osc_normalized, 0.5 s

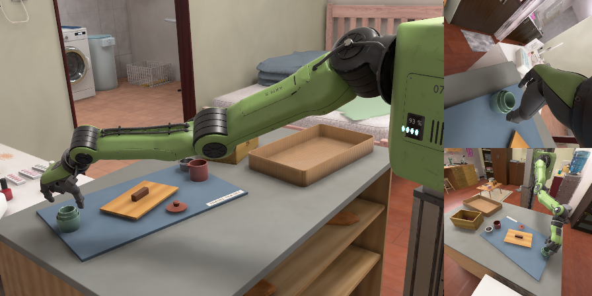R 515 -712 88, -20 -29 -94, 64 -76 10, 46, tips 15 5 125, 15 89 126, 6 44 74, -10 40 66. Base. Camera 753 397 608, -51 -79 -35, -83 56 -5

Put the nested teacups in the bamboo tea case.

[0.006, 0.004, -0.256, 0.003, 0.001, 0.106, 0.04, 0.000, 0.000, 0.000, 0.000, 0.000, 0.000, 0.000, 0.000, 0.000, 0.000, 0.000, 0.000, 0.000, 0.000, 0.000]
